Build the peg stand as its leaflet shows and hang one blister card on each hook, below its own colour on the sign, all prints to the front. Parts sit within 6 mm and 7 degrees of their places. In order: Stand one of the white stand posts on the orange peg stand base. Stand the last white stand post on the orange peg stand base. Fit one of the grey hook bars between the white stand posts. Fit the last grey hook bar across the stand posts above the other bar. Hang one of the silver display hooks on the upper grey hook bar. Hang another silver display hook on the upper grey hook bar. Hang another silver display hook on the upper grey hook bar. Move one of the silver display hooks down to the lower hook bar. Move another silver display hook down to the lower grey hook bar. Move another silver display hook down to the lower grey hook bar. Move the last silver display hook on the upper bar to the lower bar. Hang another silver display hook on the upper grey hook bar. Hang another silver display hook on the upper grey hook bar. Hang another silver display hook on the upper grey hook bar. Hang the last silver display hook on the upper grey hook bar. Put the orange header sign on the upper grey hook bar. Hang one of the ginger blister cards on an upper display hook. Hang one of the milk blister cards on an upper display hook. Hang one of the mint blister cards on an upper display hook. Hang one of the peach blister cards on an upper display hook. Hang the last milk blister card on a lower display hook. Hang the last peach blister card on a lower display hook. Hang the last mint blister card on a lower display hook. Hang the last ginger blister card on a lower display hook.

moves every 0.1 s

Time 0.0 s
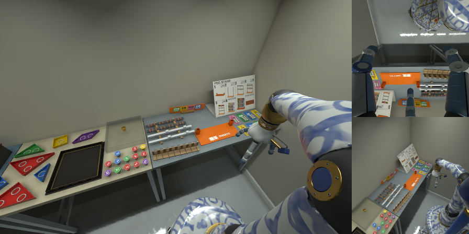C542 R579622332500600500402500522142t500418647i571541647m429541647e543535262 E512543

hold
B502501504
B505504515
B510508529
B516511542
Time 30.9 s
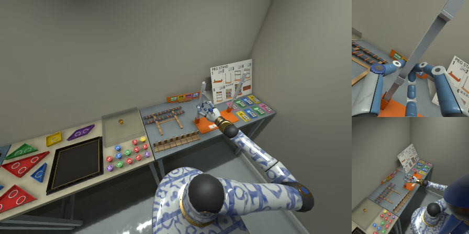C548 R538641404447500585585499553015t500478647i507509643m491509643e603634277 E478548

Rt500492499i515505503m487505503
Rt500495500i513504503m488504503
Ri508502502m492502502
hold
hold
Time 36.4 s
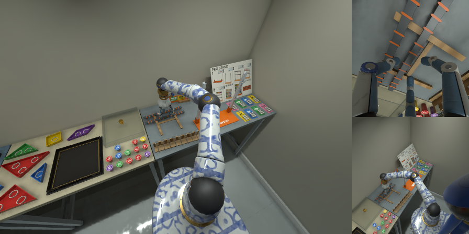C548 R478673415500600500537500407052t500466646i530517646m470517646e534597357 E478548

R501521497
R501519498500499499500
R501517499
R500510499500500500500
hold
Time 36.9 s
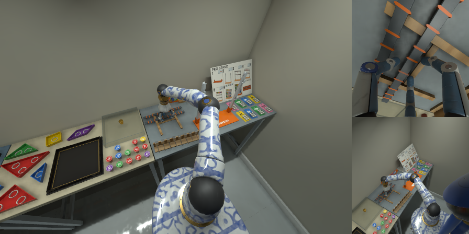C548 R479683414500600500538499407052t500466646i530517646m470517646e534601358 E478548

hold
Rt500501500i498499500m502499500
Rt500507500i493496500m507496500
Rt500511500i490494500m510495500
Rt500511500i490494500m510495500
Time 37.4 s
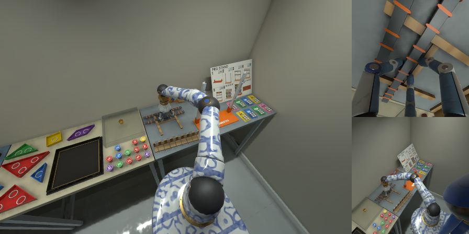C548 R479683414500600500538500407036t500474646i523513647m477513646e534601358 E478548

Rt500511500i490494500m510494500
Rt500501500i497498500m503498500
Rt500503498i497497498m503497498
Rt500506496i494495495m506495495
Ri493495495m507494495
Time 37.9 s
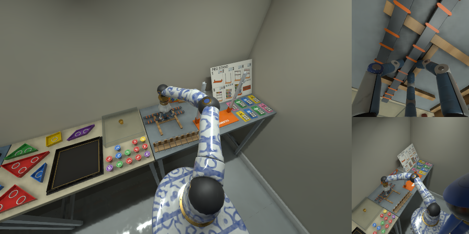C548 R479683413500600500538499407026t500476646i515511645m483512645e534601358 E478548

Rt500509497i493494496m508494496
Ri496496499
hold
Rm500497500
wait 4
R500501500
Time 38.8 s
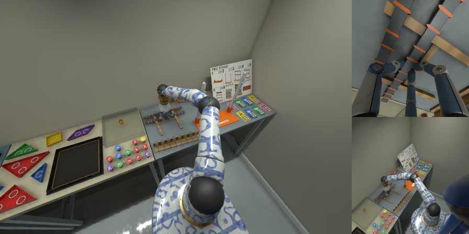C548 R479682414500600500538499407018t500477646i511509643m490509643e534601358 E478548

hold
hold
R500487498500500501500
R501473494500501503500
R504465483500502508500t500508498i498496499m502496499
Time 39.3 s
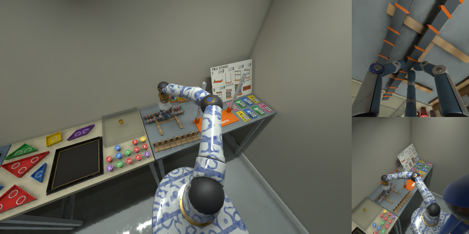C548 R479675412497600500537501407017t500479646i511509644m489509643e536597357 E478548

R506464471500504513500
R510464463500505516500e556481474
R514465460501506517500e560484467
R520467460503508516500e561484459
R525469461505509515500e558484452
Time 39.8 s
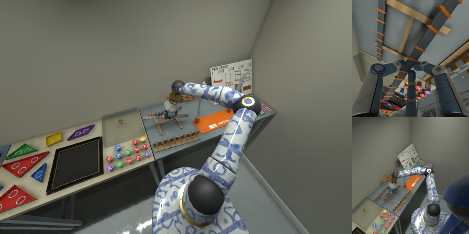C548 R485657392470595508523515404016t500480646i511510644m490510644e564586341 E478548

R532472465508509513500e555486444
R538477469511510510500e549488438
R542482475513509506500
R544487481514508504500
R545491489516507502500
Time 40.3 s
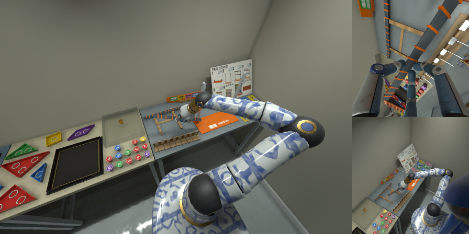C548 R506646380461585536504541409016t500480646i511510644m490510644e589579308 E478548

R545494494517506500500e521502442
R544497498517505498500e517507448
R544499502517504498500
R544501506518503497500
R543502508518503497500
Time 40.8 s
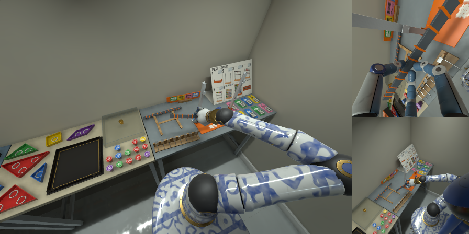C548 R530645381468569565500568427016t500480646i511510644m490510644e597584280 E478548

R542502510518502497500e511530466
R541502513519501497500e512539469
R540502516519500497500e510542474
R539501517519499498500e507542478
R539501519519499499500e505538483
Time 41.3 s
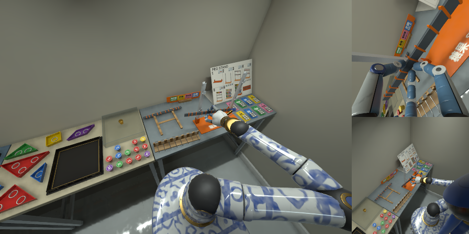C548 R552644390471544585503589455016t500480646i511510644m490510644e602602264 E478548

R539501520519498499500e503531490
R537500522519497500500
R536499523518497501500
R533498523517497501500
R528497522515496502500
